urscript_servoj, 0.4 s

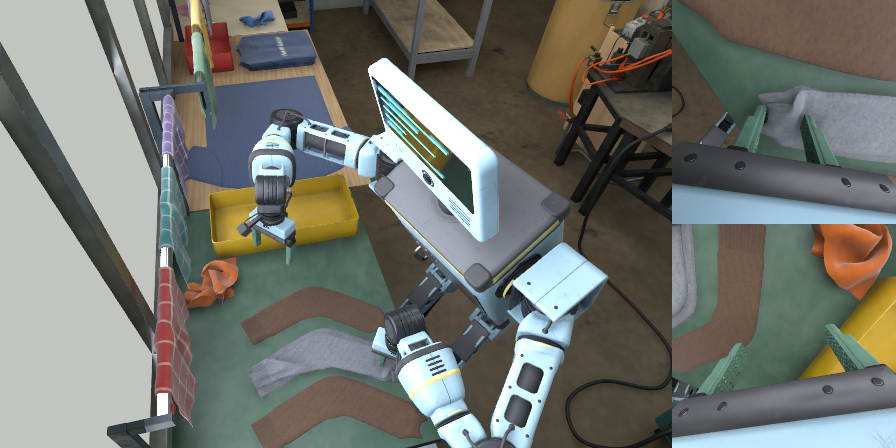R joints 118 65 -77 125 -88 95 -144, 431 -288 145, 9 4 -100, 40 -91 0, 98. L joints 101 32 -88 136 -107 95 -43, 316 98 16, 1 -1 -100, 56 -83 1, 44. Torso joints 367. Base. Camera 714 411 1086, -38 -55 -75, -83 55 2
servoj([2.0568, 1.1430, -1.3456, 2.1858, -1.5300, 1.6617, -2.5164]) # right
rq_move(29) # right
servoj([1.7690, 0.5668, -1.5429, 2.3717, -1.8740, 1.6572, -0.7546]) # left
rq_move(152) # left
set_torso([0.367])
set_base([0.000, 0.000, 0.0000])

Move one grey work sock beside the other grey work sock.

servoj([2.0572, 1.1420, -1.3456, 2.1850, -1.5298, 1.6621, -2.5161]) # right
servoj([1.7687, 0.5368, -1.5467, 2.3349, -1.8728, 1.6611, -0.7603]) # left
rq_move(186) # left
